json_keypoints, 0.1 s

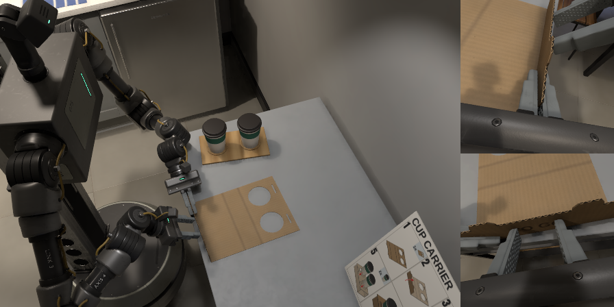R 418 -250 841, 70 24 -67, 32 -95 0, 46. L 413 -175 816, 27 -81 -52, -95 -32 1, 3. Camera 594 -931 2081, -3 61 -79, 100 -3 -7
{"right": {"points": [333.9, -279.2, 921.7, 407.4, -219.2, 841.2, 428.7, -281.7, 841.1]}, "left": {"points": [380.3, -77.9, 878.4, 402.3, -178.9, 816.4, 423.6, -171.6, 816.2]}}

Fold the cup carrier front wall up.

{"right": {"points": [337.7, -278.9, 922.5, 411.3, -218.9, 842.1, 432.5, -281.4, 842.0]}, "left": {"points": [385.5, -76.6, 874.1, 409.0, -176.0, 810.3, 427.9, -169.5, 810.3]}}
